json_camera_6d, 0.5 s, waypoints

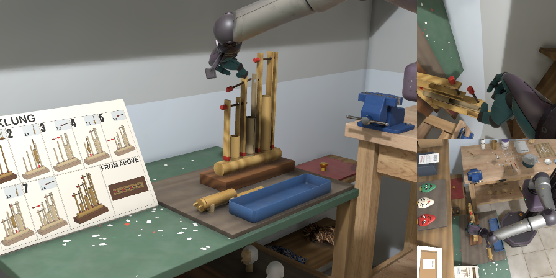R 76 -176 1471, 55 44 71, -70 -22 68, 15, tips 18 26 106, 17 68 107, 6 43 74, -9 40 66, -21 39 60. Camera 537, 1 -97 -26
{"arm": {"position": [0.076, -0.176, 1.471], "rotation": [-0.453, 0.871, -0.192, -0.704, -0.217, 0.676], "gripper": 0.015, "thumb": [0.018, 0.026, 0.106], "index": [0.017, 0.068, 0.107], "middle": [0.006, 0.043, 0.074], "ring": [-0.009, 0.040, 0.066], "little": [-0.021, 0.039, 0.060]}}

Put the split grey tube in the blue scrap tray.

{"arm": {"position": [0.133, -0.210, 1.516], "rotation": [-0.138, 0.979, 0.149, -0.706, -0.203, 0.678], "gripper": 0.016, "thumb": [0.017, 0.026, 0.106], "index": [0.017, 0.068, 0.107], "middle": [0.006, 0.043, 0.074], "ring": [-0.010, 0.040, 0.066], "little": [-0.021, 0.039, 0.060]}}
